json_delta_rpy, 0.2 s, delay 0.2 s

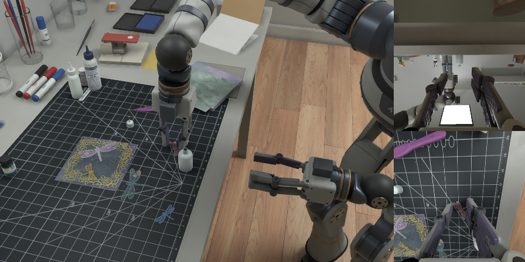R 509 -271 22, 3 -2 -100, -61 79 -3, 29. L 426 -78 41, 63 -78 0, 78 63 0, 52. Camera 856 292 648, -44 -60 -67, -81 59 0

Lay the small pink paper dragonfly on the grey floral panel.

{"right": {"position": {"x": -1.5, "y": -3.4, "z": -0.1}, "rotation": {"roll": 0.2, "pitch": 0.0, "yaw": -5.9}}}
